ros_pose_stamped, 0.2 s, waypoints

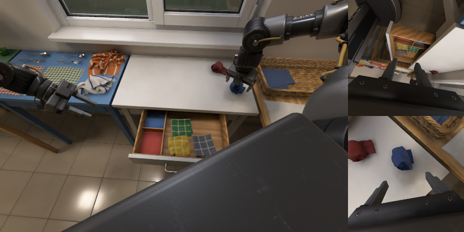R 438 -543 897, 16 -34 -93, -90 -43 0, 100. L 541 123 959, -34 -62 -71, 87 -49 0, 46. Base. Head -26 57. Camera 113 -31 1405, 49 -24 -84, -44 -90 0
right_pose: {position: {x: 0.4383, y: -0.5431, z: 0.8966}, orientation: {x: 0.829, y: -0.526, z: 0.160, w: 0.103}}
right_gripper: {position: 0.0996}
left_pose: {position: {x: 0.5410, y: 0.1231, z: 0.9587}, orientation: {x: 0.798, y: 0.466, z: -0.329, w: 0.194}}
left_gripper: {position: 0.0463}
base: {forward: 0.0000, left: 0.0000, turn_left: 0.000}
head: {pan: -0.451, tilt: 0.999}

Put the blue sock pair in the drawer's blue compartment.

right_pose: {position: {x: 0.4448, y: -0.5505, z: 0.8914}, orientation: {x: 0.829, y: -0.525, z: 0.160, w: 0.103}}
left_pose: {position: {x: 0.5411, y: 0.1231, z: 0.9586}, orientation: {x: 0.798, y: 0.466, z: -0.329, w: 0.194}}
base: {forward: 0.0000, left: 0.0000, turn_left: 0.001}
head: {pan: -0.440, tilt: 1.002}
